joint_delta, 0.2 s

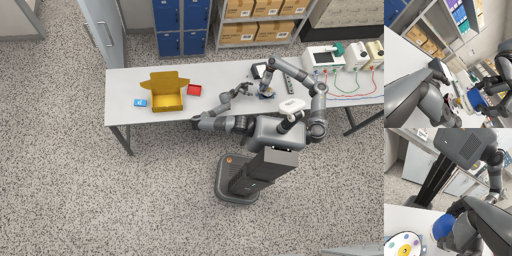R joints 89 27 -76 72 129 -95 -100, 501 43 1068, 0 0 -100, -96 27 0, 49, tips 16 13 123, 26 78 125, 6 78 125, -14 43 56. L joints 2 64 -42 111 12 19 129, 499 126 1012, 2 -100 -3, -99 -3 16, 51, tips 17 -1 123, 28 -92 125, 6 -44 75, -13 -40 67. Torso joints 737. Base. Camera -555 450 2639, 38 3 -93, 17 -98 3

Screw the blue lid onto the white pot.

R500502500501500500500485t505544487i498476494m500479494r500500500 L508479494513495468493499t500500500i500500500m500500499r500500500 B500500500
